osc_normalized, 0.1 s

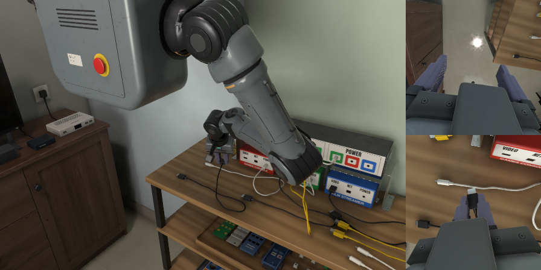R 360 -36 72, 38 16 -91, 39 -92 -1, 19. L 360 370 359, 0 0 -100, 0 -100 0, 94. Base. Camera -471 -613 704, 69 55 -46, 60 -80 -5

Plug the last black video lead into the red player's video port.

[0.049, -0.041, -0.002, 0.003, 0.007, -0.116, 0.99, 0.000, 0.000, 0.000, 0.000, 0.000, 0.000, -1.00, 0.000, 0.000, 0.000]
